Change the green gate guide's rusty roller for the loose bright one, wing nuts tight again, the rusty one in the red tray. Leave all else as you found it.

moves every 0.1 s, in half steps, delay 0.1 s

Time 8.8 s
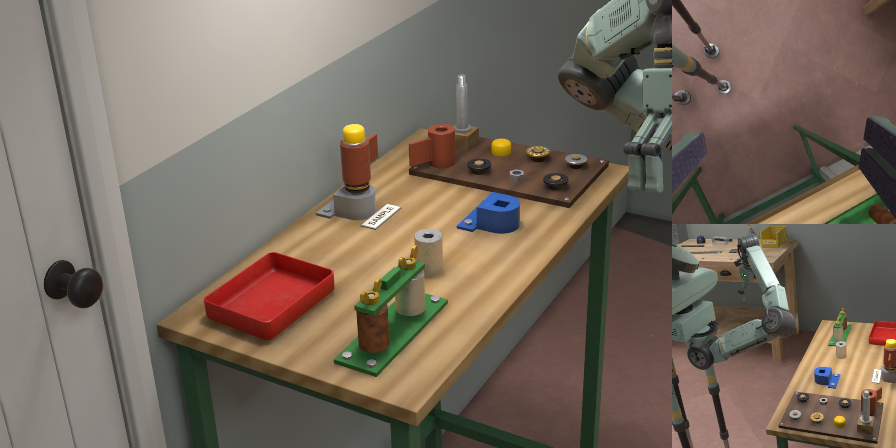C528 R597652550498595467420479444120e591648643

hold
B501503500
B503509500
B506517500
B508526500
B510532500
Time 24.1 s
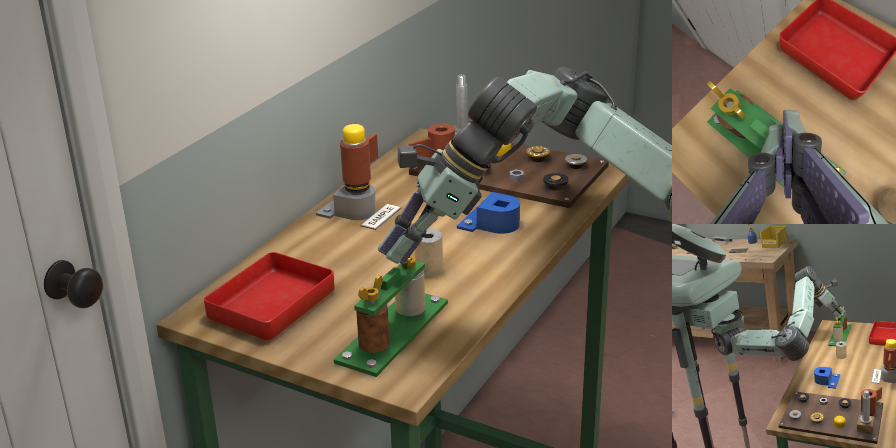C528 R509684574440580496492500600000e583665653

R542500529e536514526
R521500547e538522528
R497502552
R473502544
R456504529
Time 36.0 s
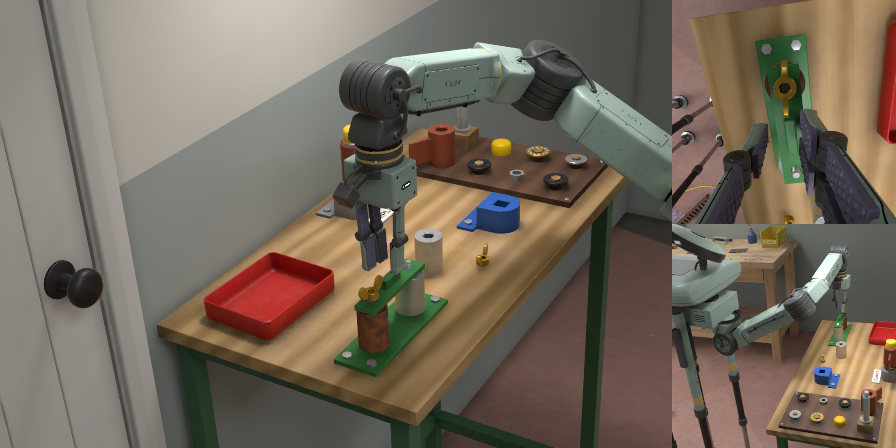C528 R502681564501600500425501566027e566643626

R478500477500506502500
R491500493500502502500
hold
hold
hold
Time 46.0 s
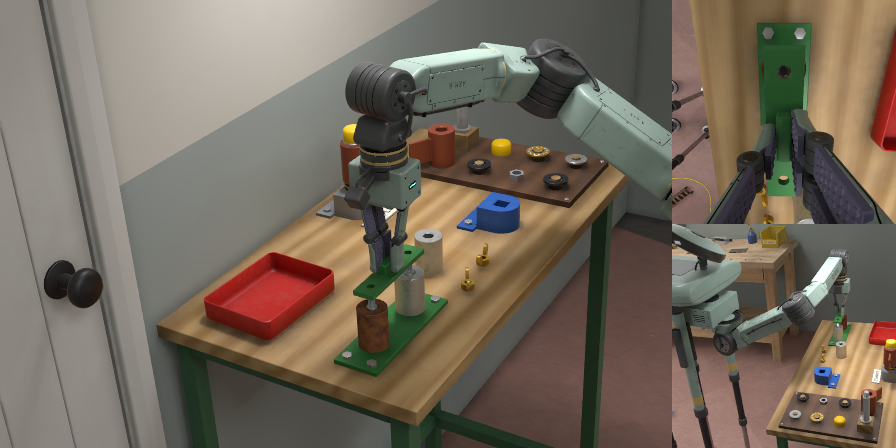C528 R504684571500600500416500554012e569645630

hold
R499494512500498500500
R496492530500492500500
R492498559500486500500
R489510579500480500500
R488528595500476500500
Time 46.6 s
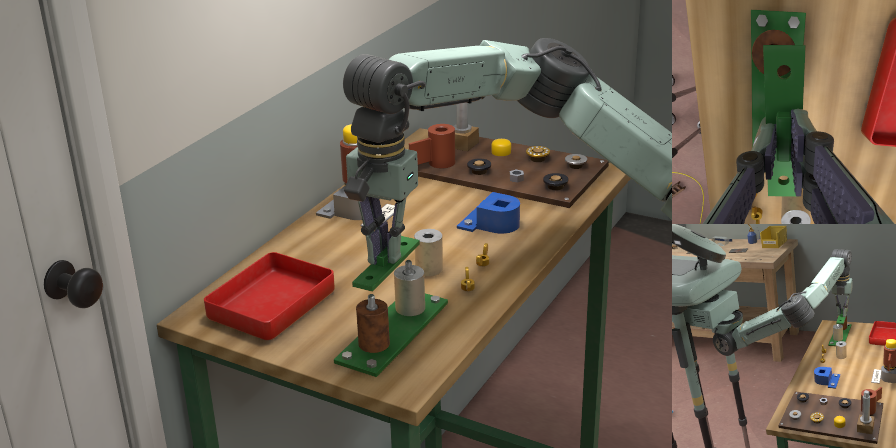C528 R503683577500600500413500549012e571646633

R487544601500474500500
R487562599500474500500
R488572587502476500500
R492570565502482500500
R495560540500490500500
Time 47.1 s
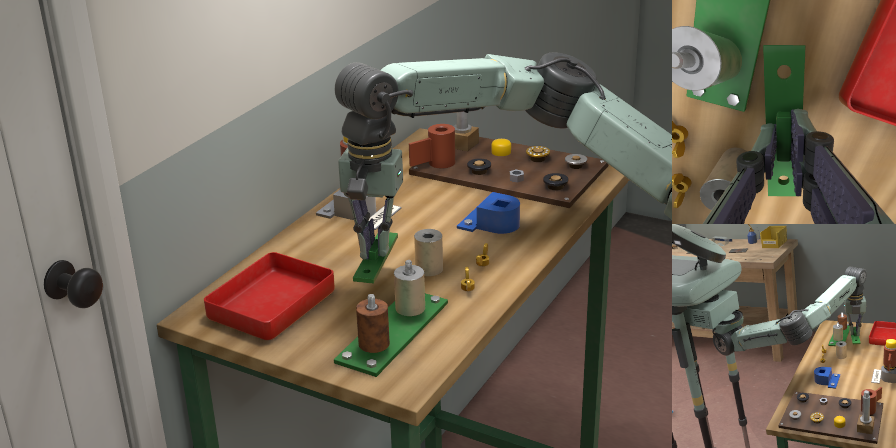C528 R500697603500600500404500528012e577657646

R497542518500496500500
R500526504
R502514498
R500506500
R500502500
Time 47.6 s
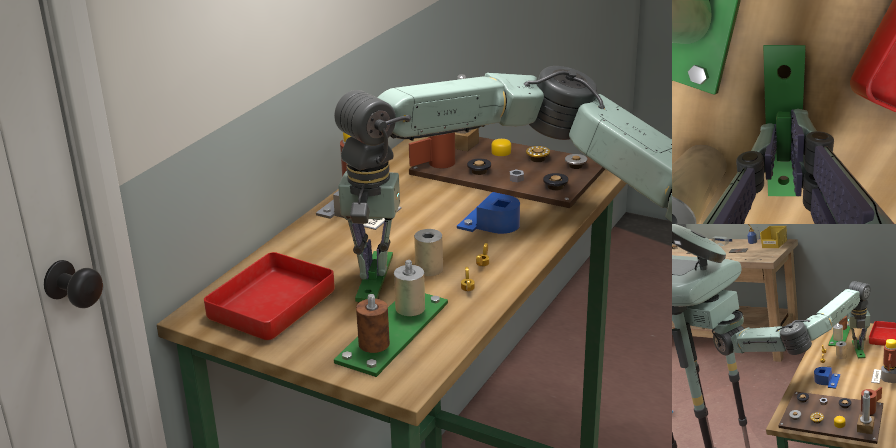C528 R499708608500600500403500523012e578663649

hold
hold
R500502500500500500512
hold
hold
hold
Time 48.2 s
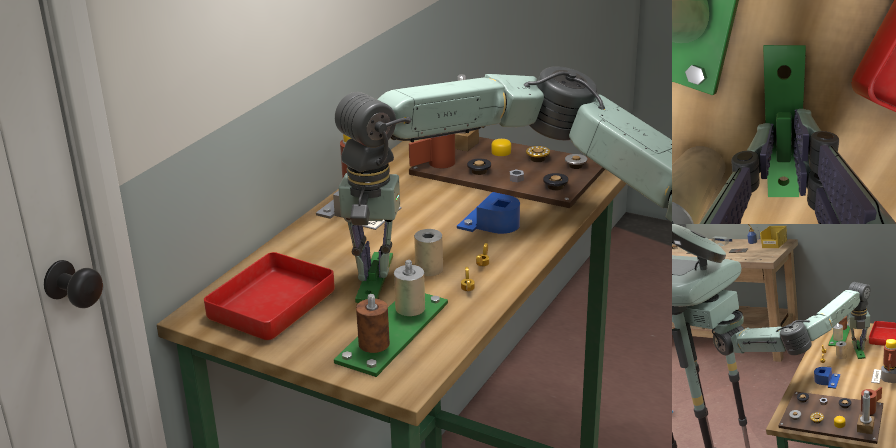C528 R499709609500600500403500523021e578663649

hold
hold
R500492500
R500478500
R499460492500504502540
R501444480498512506540
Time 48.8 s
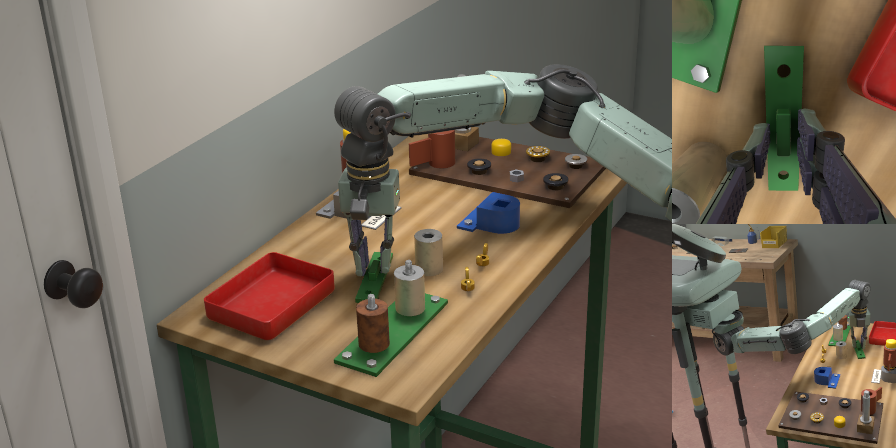C528 R499706609500600500403500523024e578662649

R501430460497528514540
R502418436493546522538
R504418414488560529500e518458493
R506428403482566533500e508484497
R503448400474570534500e492510499
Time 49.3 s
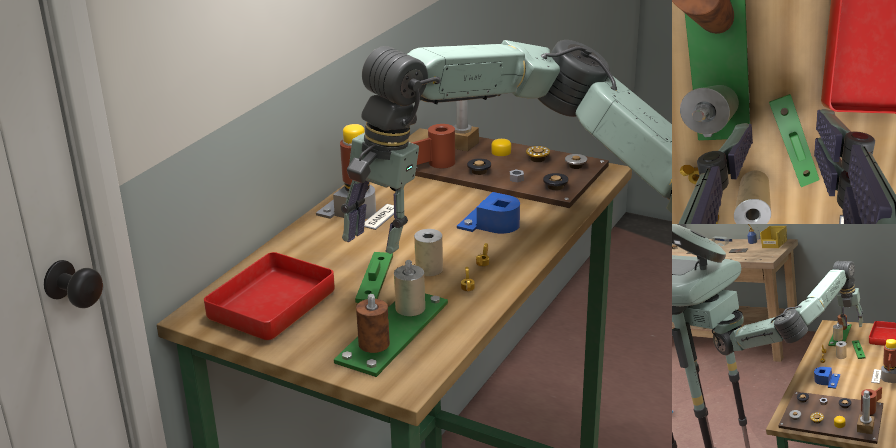C528 R500685592479598497421485559059e581651646

R503468400468570534500e488514497
R503490400466566532500e478524495
R504508408464560528500e476524494
R503520424468548524500e484514493
R503524448475532516500
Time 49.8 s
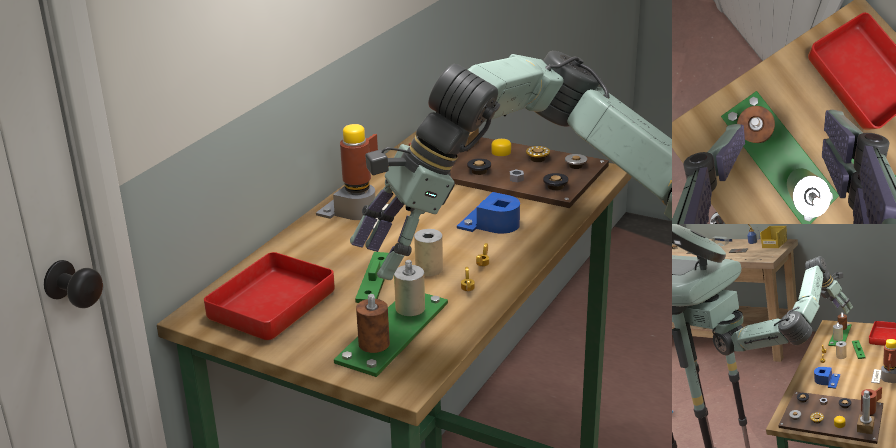C528 R501681566448585492474493596067e577655645

R500518470485518509500
R499508490
hold
hold
hold
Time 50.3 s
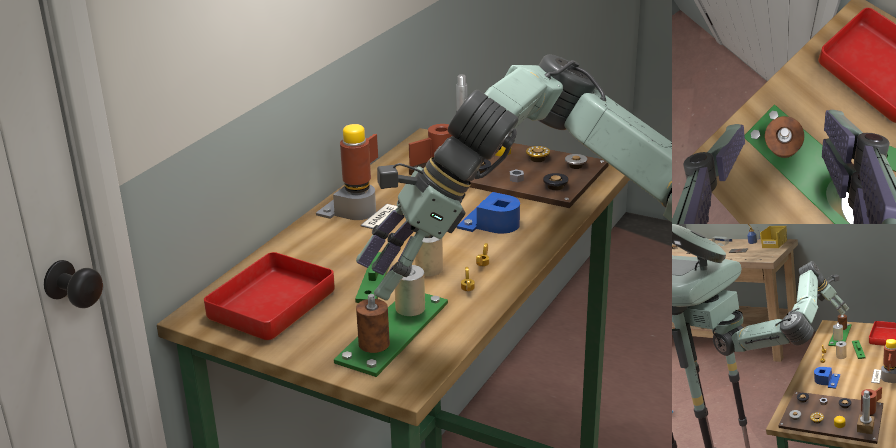C528 R501684560442581491485500599067e576656644

R496514500
R494530500
R490548499
R488558499
R488560499
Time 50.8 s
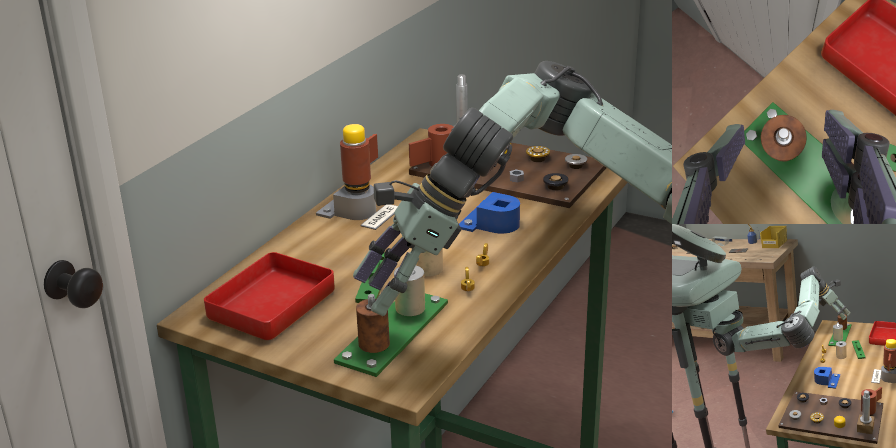C528 R499692560442581491485500599067e575659645

R490552499
R492536499
R496518498
R498508500
R500502500
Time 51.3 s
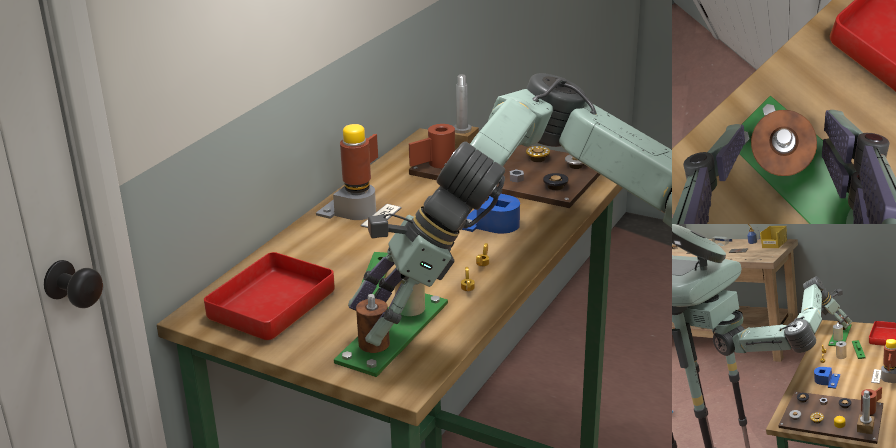C528 R497702560442581491485500599068e573664645

hold
R500498500500500500460
R500498500500500500460
R500500500500500500460
R500500500500500500460
R500500500500500500460
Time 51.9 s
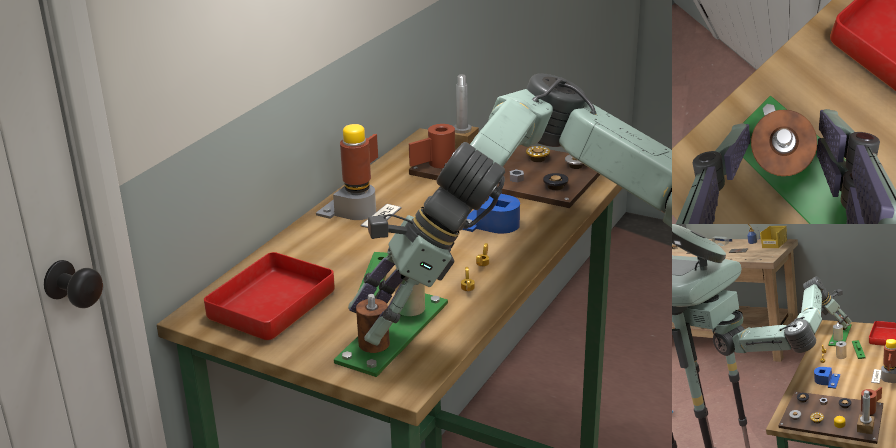C528 R497702560442581491485500599055e573664645

R500500500500500500460
R500500500500500500490
R500500500500500500490
R500498500500500500490
R500492500
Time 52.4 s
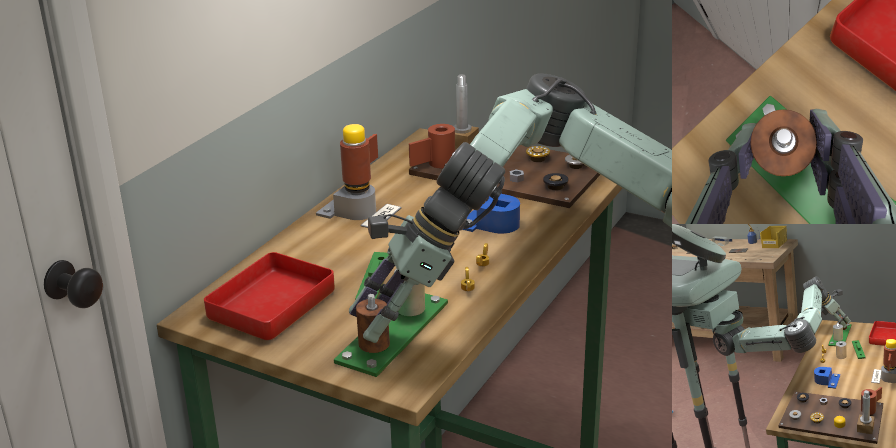C528 R497702560442581491485500599043e573664645

R500482500
R500462500
R502446500
R502438500
R502438500
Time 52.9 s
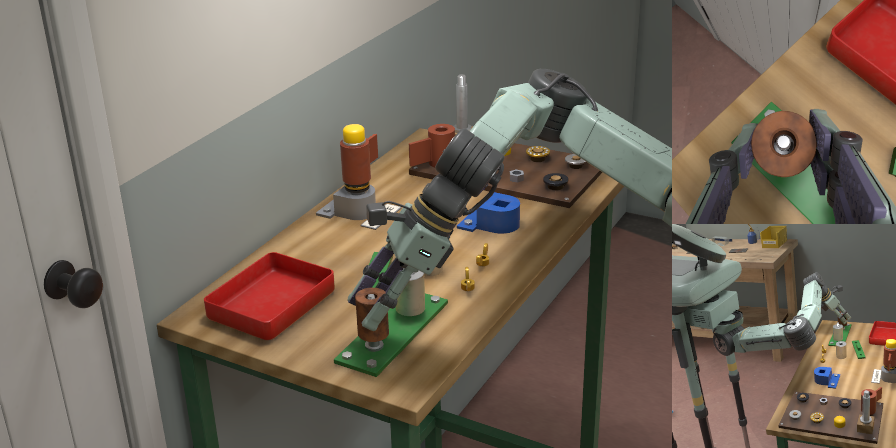C528 R497695560443581491485500599042e573661644

R502438500
R500444500
R500458500
R502472500
R502484500
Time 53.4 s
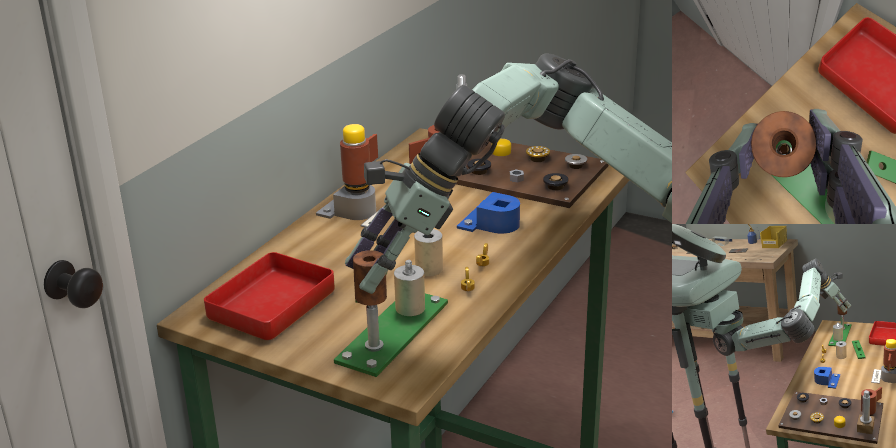C528 R497681560443581491485500599042e574654642

hold
hold
R500498500
R500496502
R493492509500502500500
R481486519500504500500
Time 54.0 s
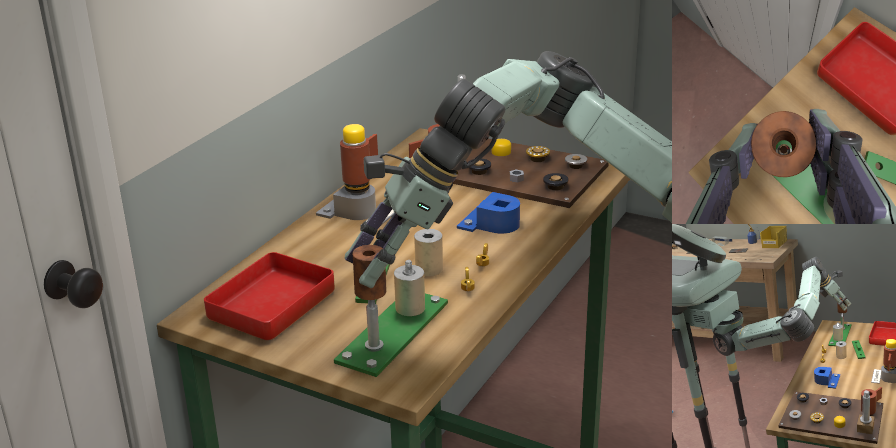C528 R497680560443581491485500599042e574654642

R462482537500508500500
R445482554500510502500
R434488564500512502500e494510500
R429498571500514502500
R425512573500516500500
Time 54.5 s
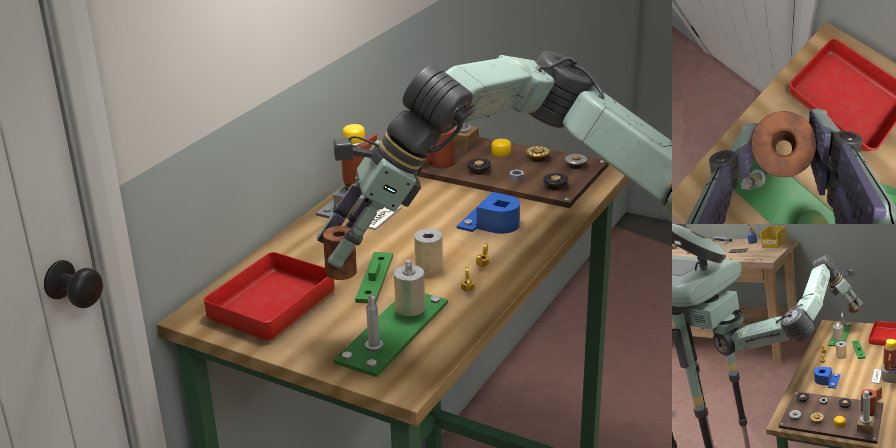C528 R485677571442581495492500600042e574654642

R425524575500516500500
R432532569500514502500
R440538560500512502500
R457532543502508502500
R474522526502504502500
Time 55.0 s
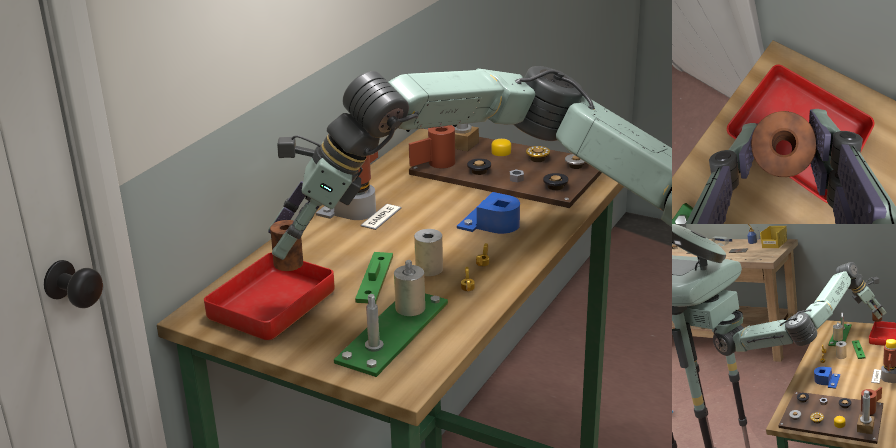C528 R466685590442582503506501600042e570660641

R491508509500502502500
R498500502
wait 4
R502494500
hold
R502494500
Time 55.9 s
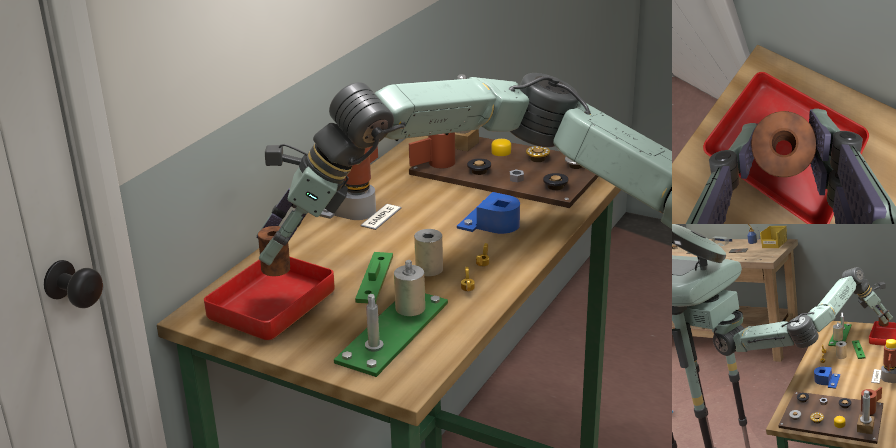C528 R462688593442581504508500600042e569662641

hold
hold
R502508500
R502524500
R502546500
R502560498
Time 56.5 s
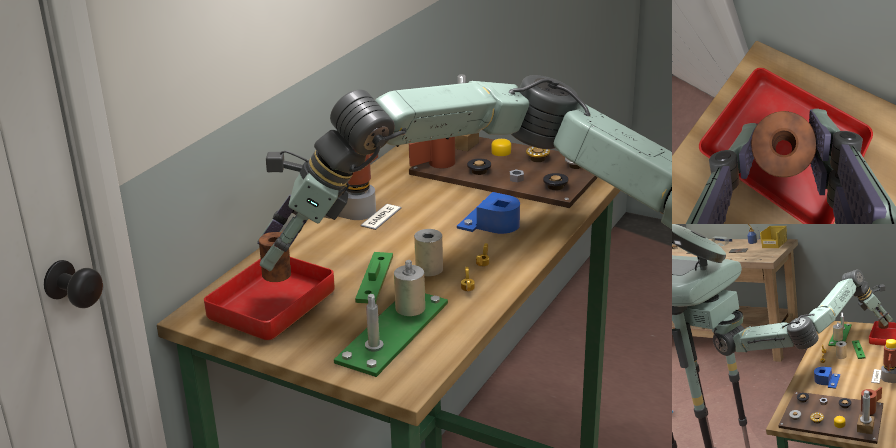C528 R462692593442581504508500600042e570663642

R502554498
R502534498
R502516500
R502506500
hold
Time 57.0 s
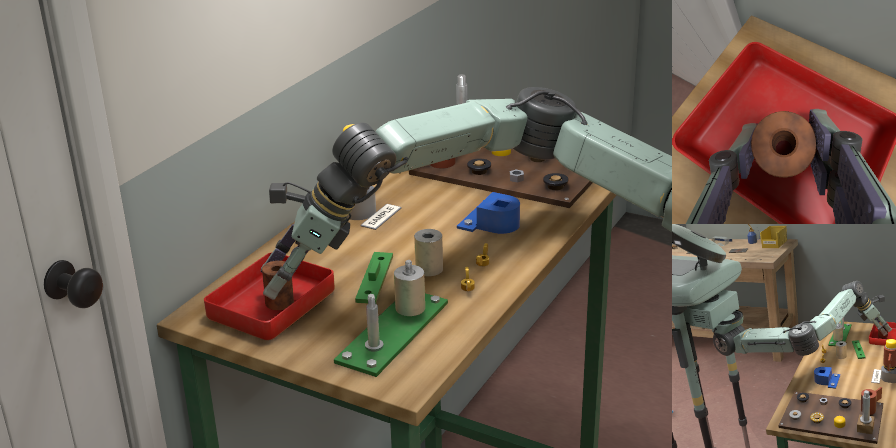C528 R462703593442581504508500600042e570668644

R502498500
hold
hold
R500502500500500500518
hold
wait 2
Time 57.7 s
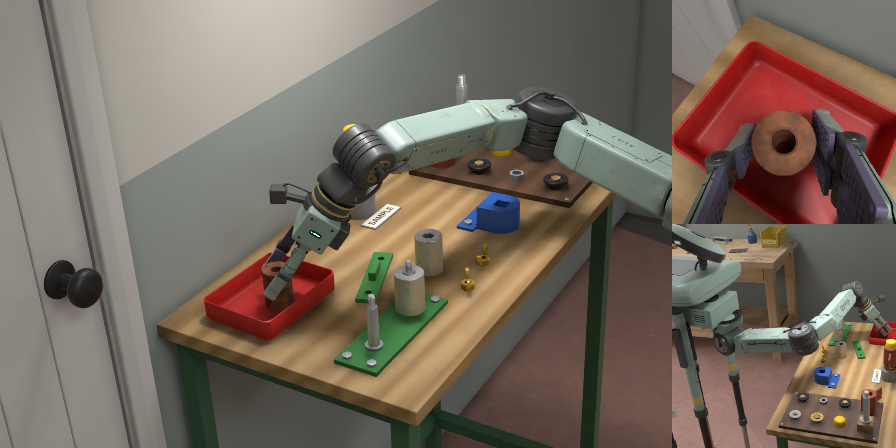C528 R462703593442581504508500600050e570669644

hold
hold
R500492500
R500476500
R502454500500500500508
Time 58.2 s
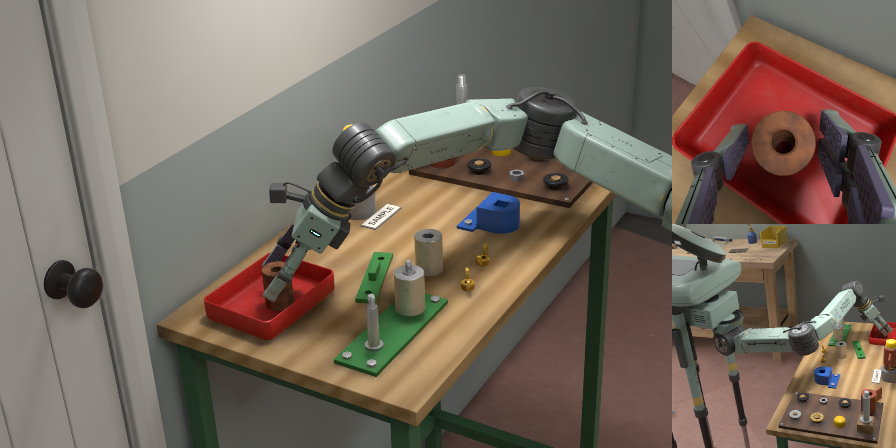C528 R462702593442581504508500600060e570668644

R502434500
R512438503500502500500
R531460508500504500500
R561484520500506498500
R592494530500510498500e561496550
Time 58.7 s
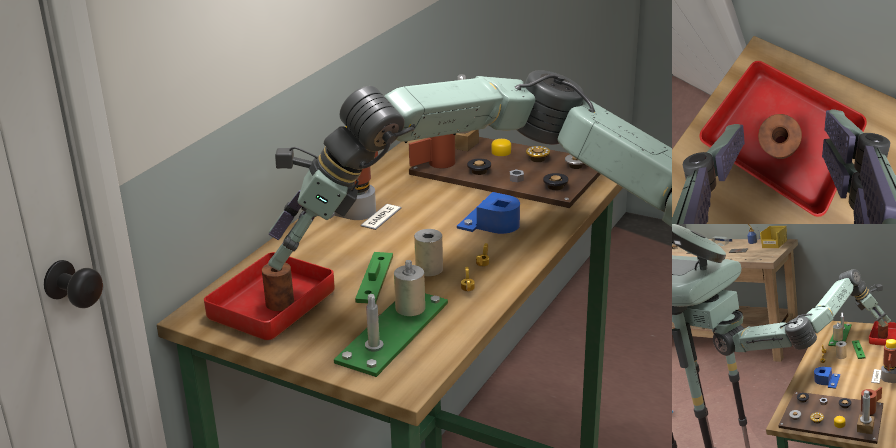C528 R468689594442581505510500600068e572662643

R613500535500512498500
R623504538500512496500
R629504540500512496500
R627502540500512496500
R625502538500512494500
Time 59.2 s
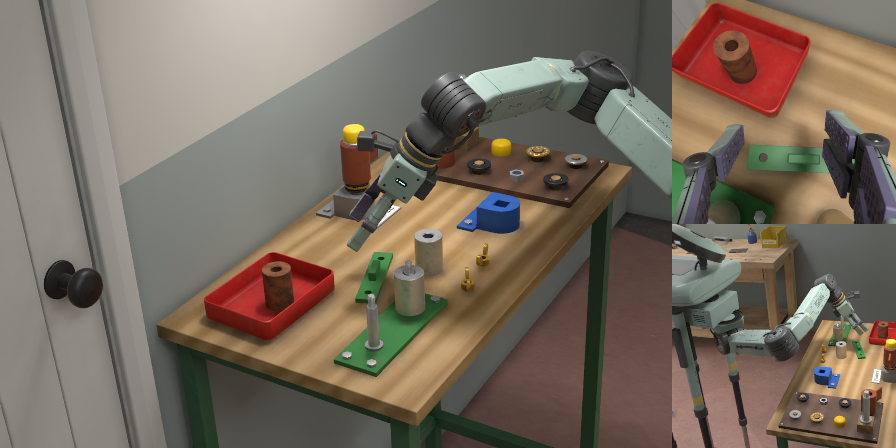C528 R499689604444582512520500598068e593660658

R619502536500512494500
R596502528498510496500e576512523
R567502520498508496500
R537502512
R514502505
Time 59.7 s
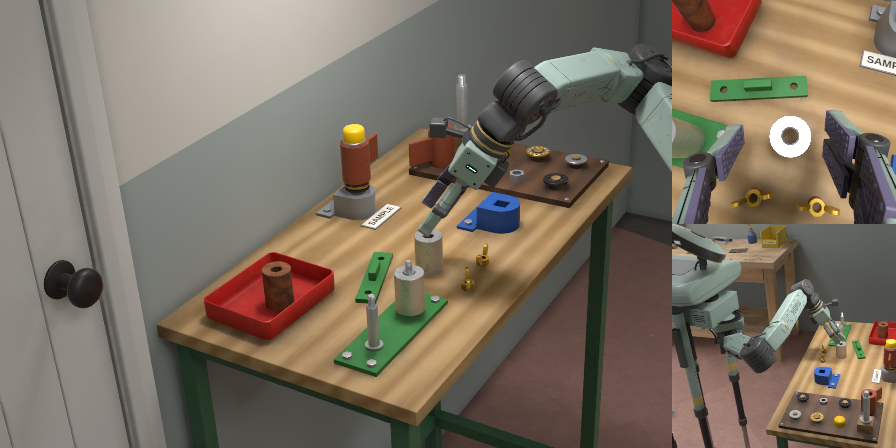C528 R524690612447583516529500596068e616662665

hold
hold
hold
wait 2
R500502500
hold
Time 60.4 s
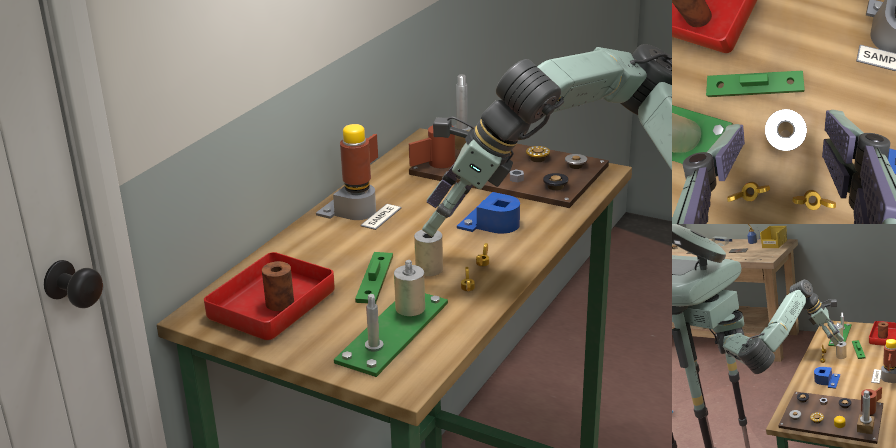C528 R525690612448584516529500596068e617662666

hold
hold
R494512504
R490526507
R488538505
R488548503
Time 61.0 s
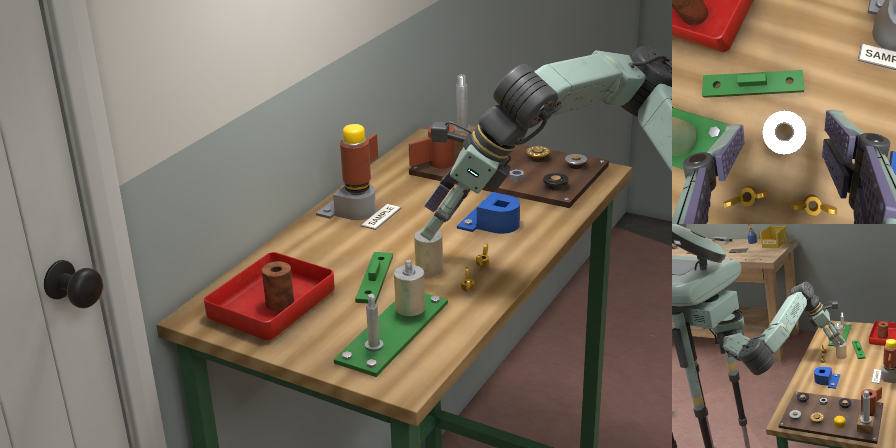C528 R524693613448584516529500596068e617664666

R488550505
R488544505
R492530503
R496516500
hold
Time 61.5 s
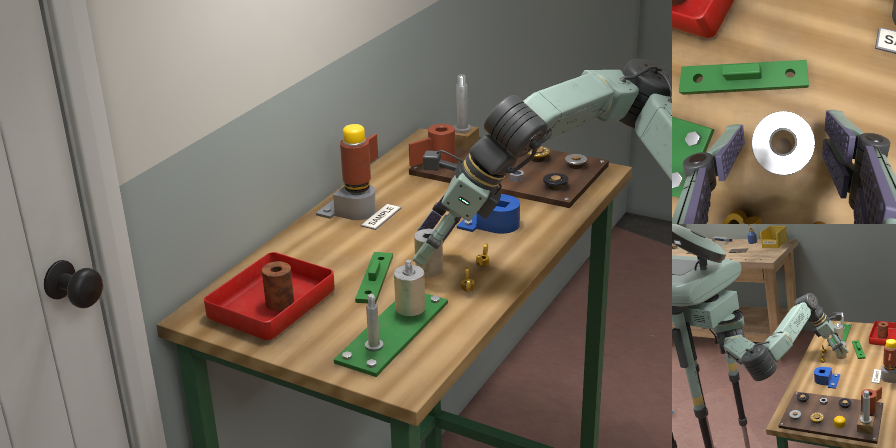C528 R521704614448584516529500596068e616669667

hold
R500500500502500500460
R500500500502500500460
R500500500500500500460
R500500500500500500460
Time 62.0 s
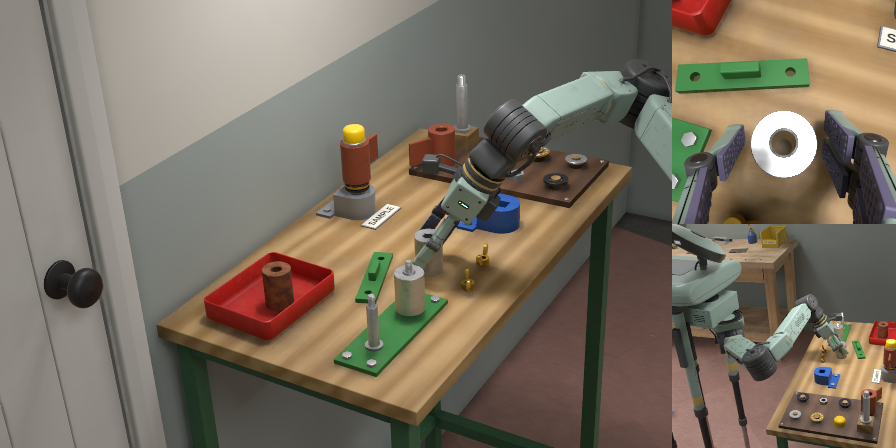C528 R521705614448584516529500596064e616669667

R500500500500500500460
R500500500500500500460
R500500500500500500490
R500500500500500500490
R500498500500500500490
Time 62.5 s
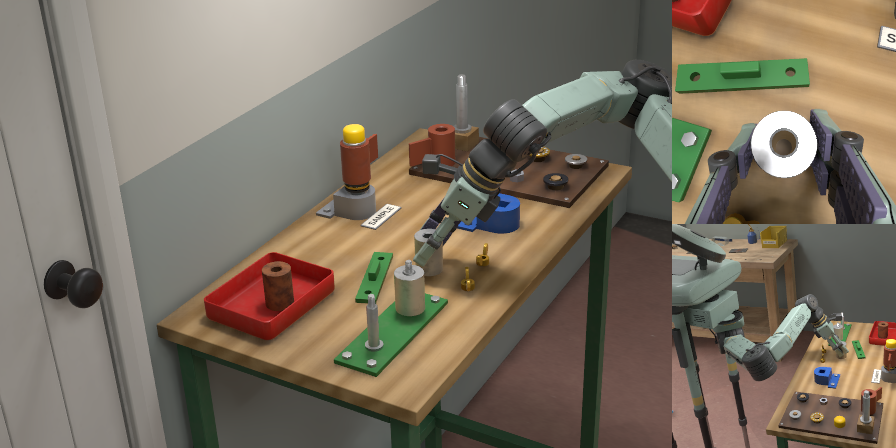C528 R521705614448584516529500596043e616669667

R500486500
R500472500
R500462500
R502462498
R502474498
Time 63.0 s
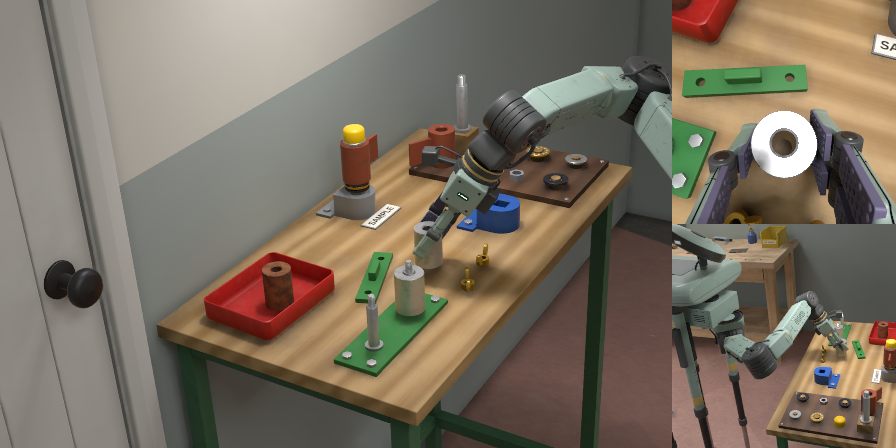C528 R521701614448584516529500596043e616667667

hold
hold
R495478488500498500500
R488456471500494500500
R476432443500486502500
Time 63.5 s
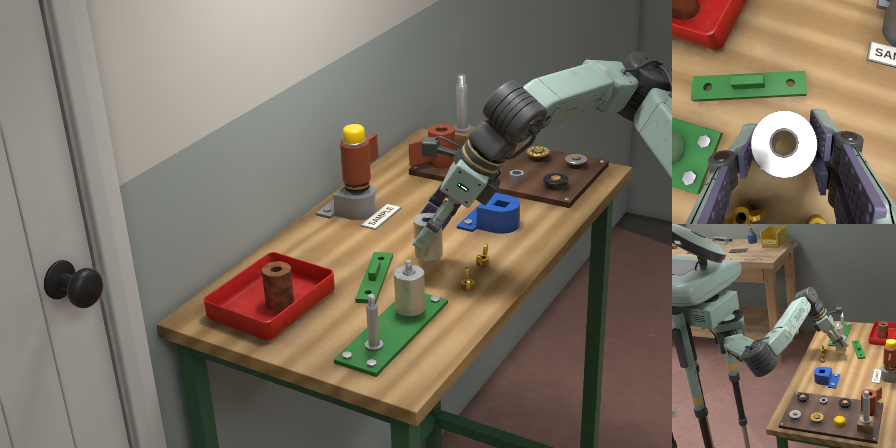C528 R521697613448584516528500596043e615665666

R467418420500480502500
R460416404500478500500e417456457
R455426397500476500500e414458450
R455446397500476502500e420468449
R455462397500476502500e408500450
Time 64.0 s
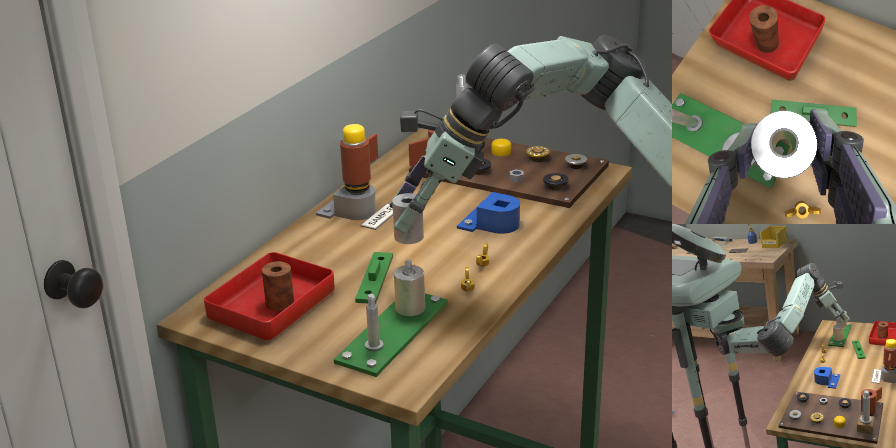C528 R511678591446584506511500599043e596653656

R457484399498476502500e408518450
R457500403498476502500
R464514416500480502500
R474524434500484502500
R486528463500490500500
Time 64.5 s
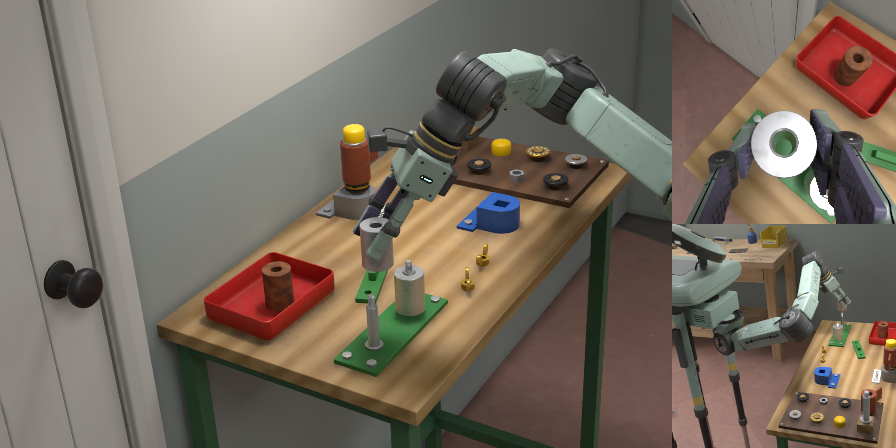C528 R499675565446584495490500599043e575653642

R493526486
R500512498
R502502502498500502500
hold
hold
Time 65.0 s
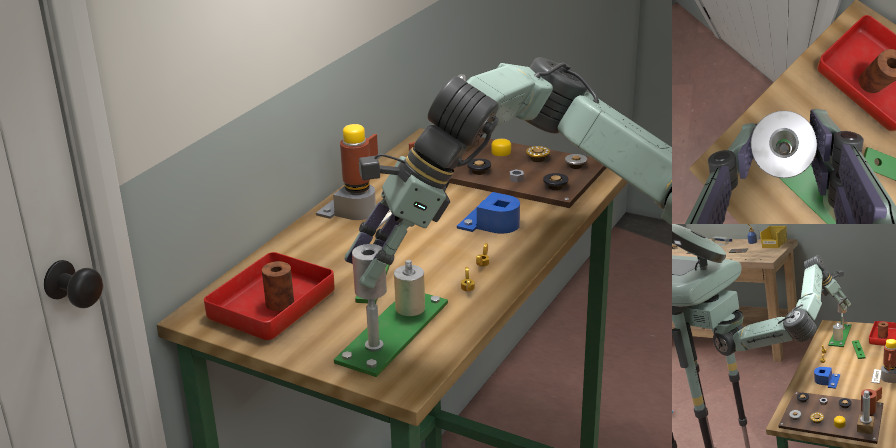C528 R497680560446584492485500599043e572656641

R502504500
R502514498
R500518500
R500518500
R502514500
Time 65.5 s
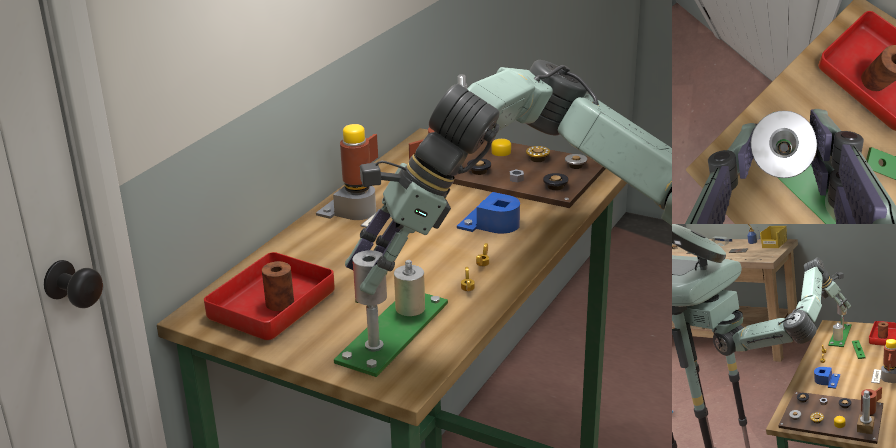C528 R497683560446583492485500599043e572657641

R502510500
R502508500
R502508500
R502514500
R502522500
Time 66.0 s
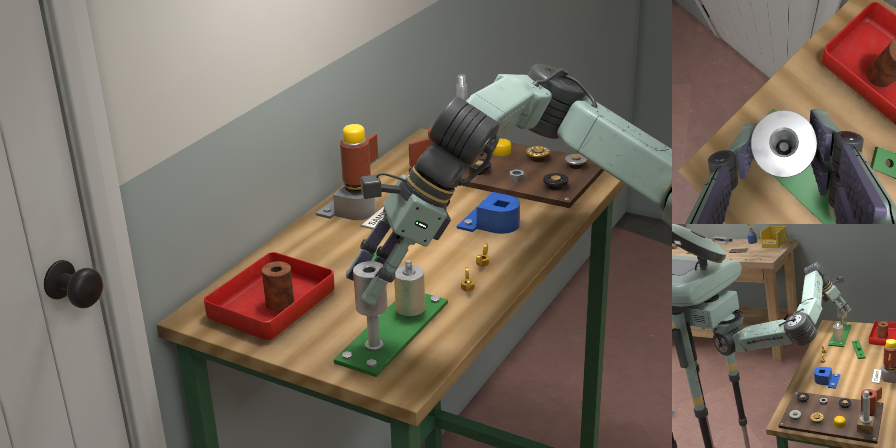C528 R497687560446583492485500599043e572659642

R500532500
R500538500
R502538500
R502536500e496522504
R502526500
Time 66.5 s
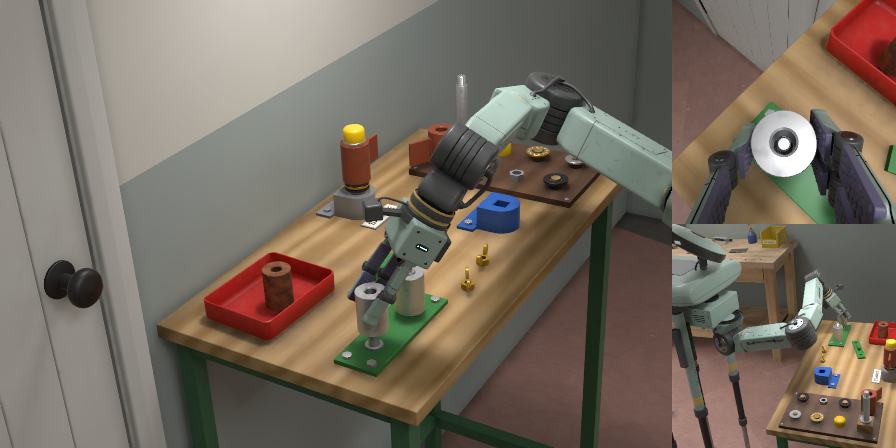C528 R497697560445583492485500599043e571663643

R502516500
R502508500
R500506500
hold
hold
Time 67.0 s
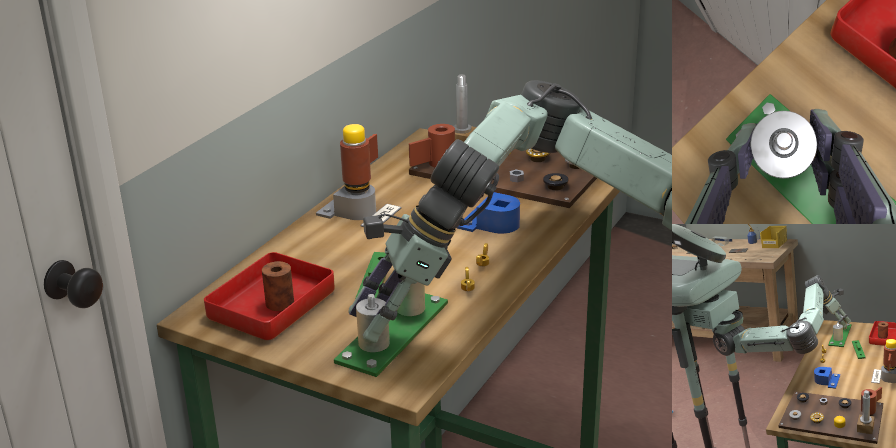C528 R497702560445583492485500599043e571666644

R500502500500500500516
hold
hold
hold
hold
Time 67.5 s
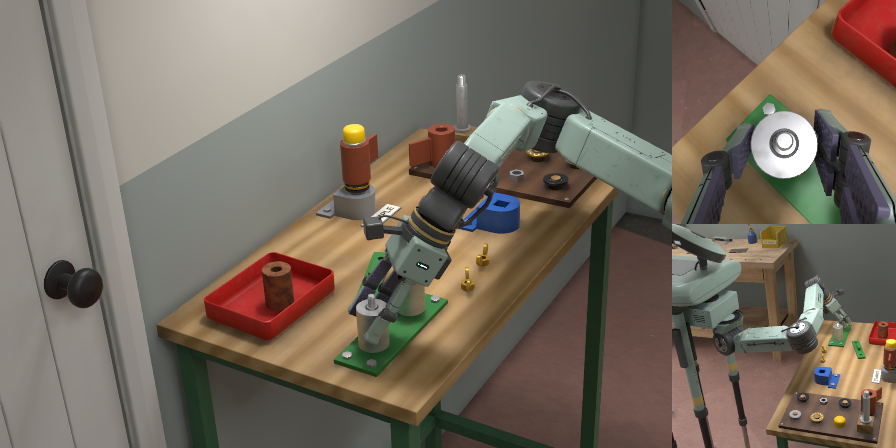C528 R497702559445583492485500599054e571666644

hold
R500498502
R500486500
R500468500
R500442500
R502424500502498500468
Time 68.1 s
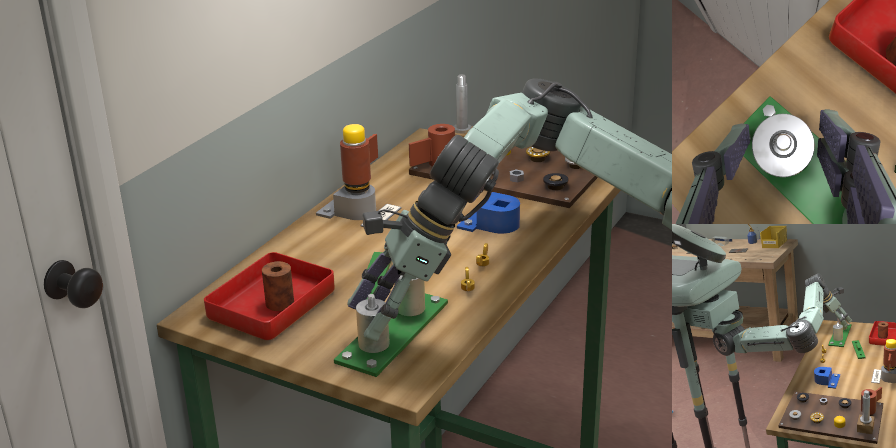C528 R497699560445583492485500599060e571665644

R500426504502496498500
R501442514506492496500
R501466540515478489500
R502488566525460482500
R502506592532444474500e513516519
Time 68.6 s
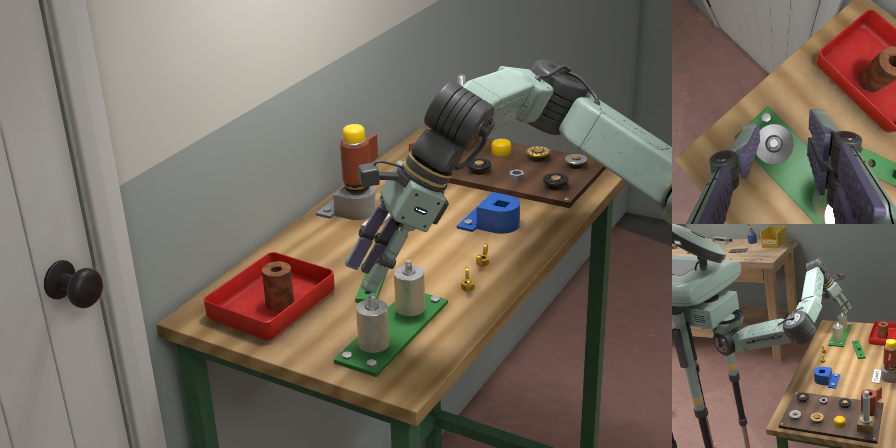C528 R497683564450586492477495597037e573657642

R503518608534432468500
R506532614532424466500
R506548616528422464500e511512515
R505560608522424466500e511506511
R504562596514432469500e509502507
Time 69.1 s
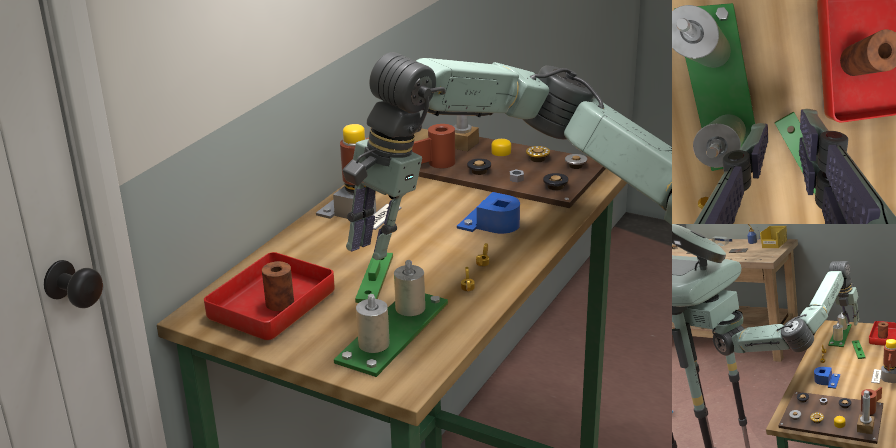C528 R499689592481598496421487560027e576661647

R503554572509450477500e506496504
R501536544505468486500e504498502
R501516520504484494500
hold
hold
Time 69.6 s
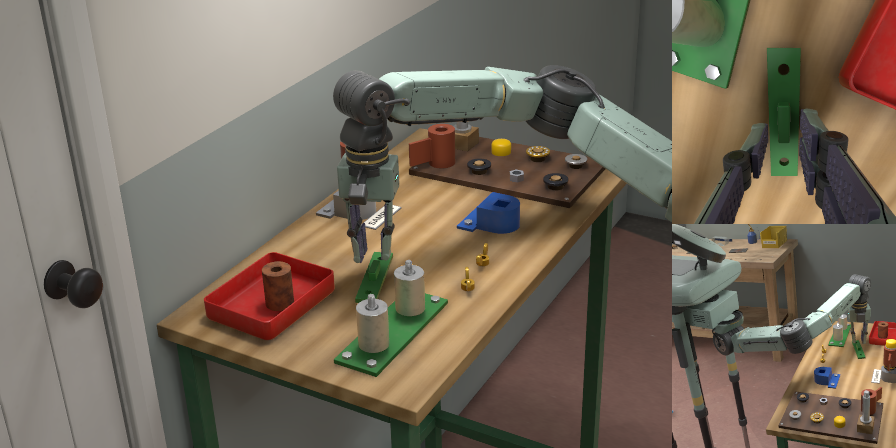C528 R499701609500600499403500523027e578662648

hold
R500512498
R500524498
R500532500
R500532500
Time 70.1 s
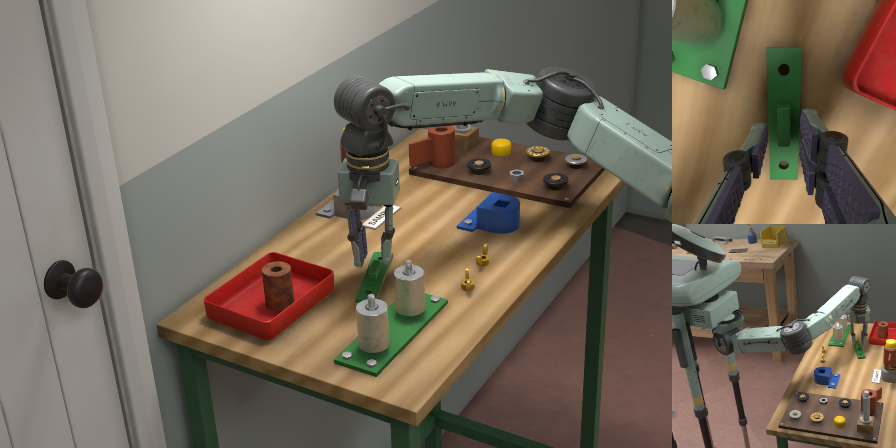C528 R499703609500600500403500523027e578663649

R500522500
R500512500
hold
hold
R500500500500500500472
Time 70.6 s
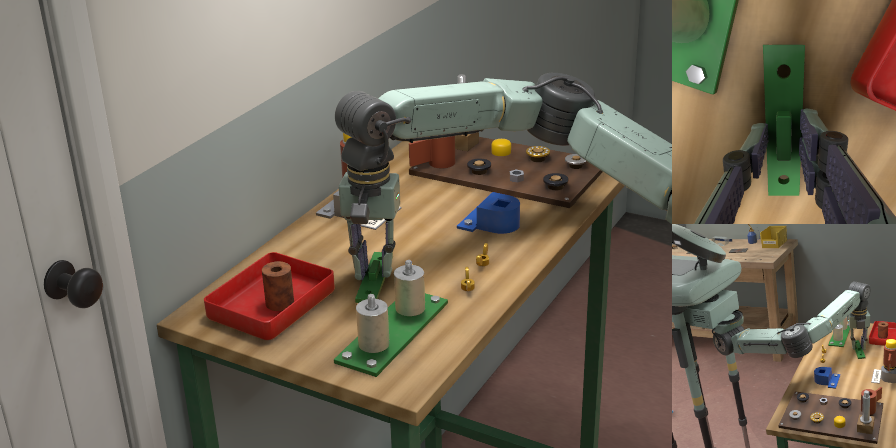C528 R499709609500600500403500523027e578665650

hold
hold
hold
hold
hold
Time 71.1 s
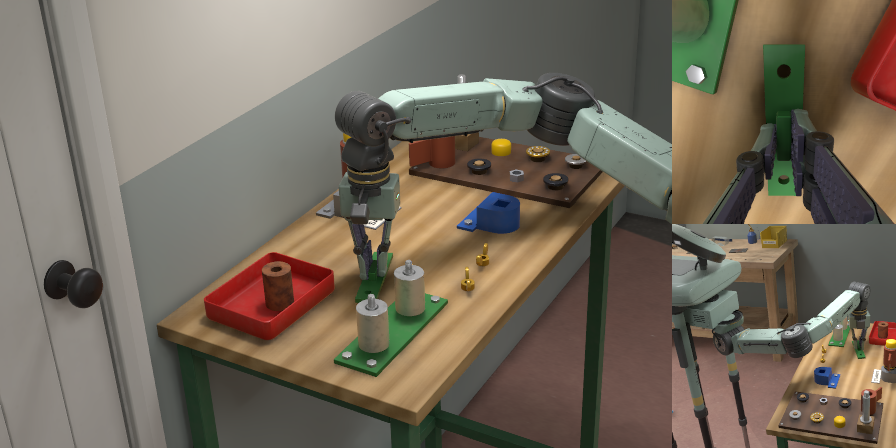C528 R499709609500600500403500523012e578665650

hold
hold
R500498500
R500490500
R500482500
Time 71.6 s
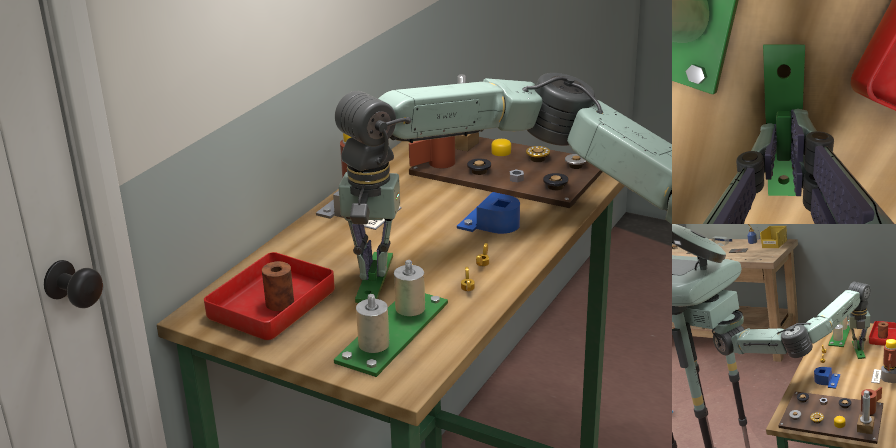C528 R499709609500600500403500523012e578665650

R500474500
R500474500
R500480498
hold
hold
